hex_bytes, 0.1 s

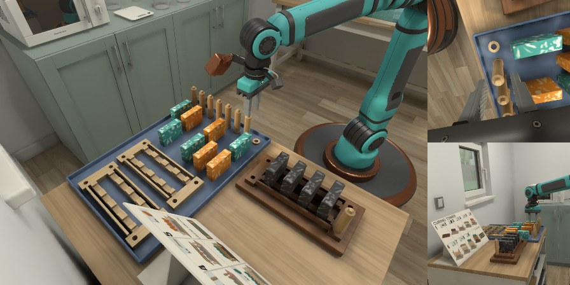R 116 496 659, 0 100 0, -67 0 -74, 35. Camera 1436, -1 70 71, 100 1 0

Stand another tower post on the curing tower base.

7F97FA802800800800AF0
